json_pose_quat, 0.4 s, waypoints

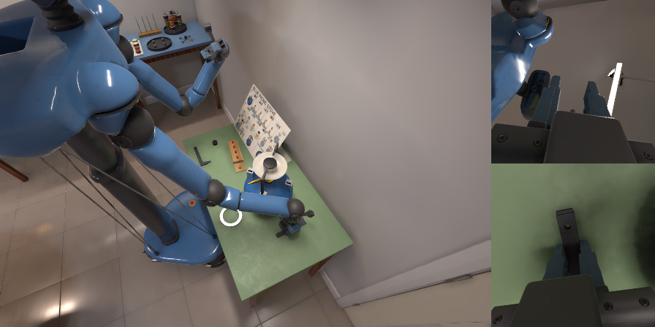R 482 -446 14, -4 0 -100, -2 100 0, 19. L 385 69 639, -43 -79 44, 86 -22 45, 33. Base. Camera 196 -726 1046, 21 56 -80, 91 -40 -4
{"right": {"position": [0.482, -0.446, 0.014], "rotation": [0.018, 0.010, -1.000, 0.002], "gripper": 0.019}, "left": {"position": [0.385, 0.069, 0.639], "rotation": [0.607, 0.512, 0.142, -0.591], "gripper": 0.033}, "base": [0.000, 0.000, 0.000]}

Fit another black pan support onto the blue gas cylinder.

{"right": {"position": [0.491, -0.436, 0.105], "rotation": [-0.154, 0.099, -0.976, -0.116], "gripper": 0.010}}
